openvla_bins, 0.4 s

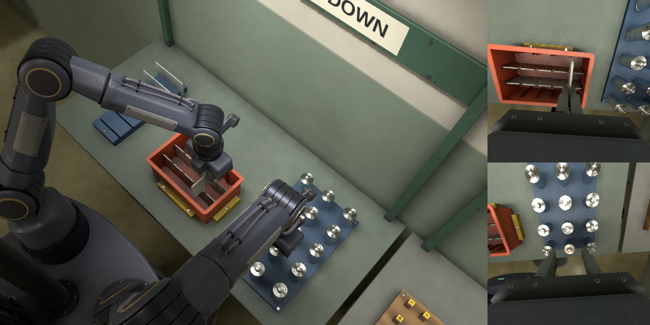R 62 182 998, -3 49 87, 72 61 -32, 50. L -83 31 1125, -3 49 87, 72 61 -33, 2. Base. Camera 1138, 3 -49 -87

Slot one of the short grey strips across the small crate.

128 128 128 128 128 128 116 128 137 143 130 128 128 0 128 128 128
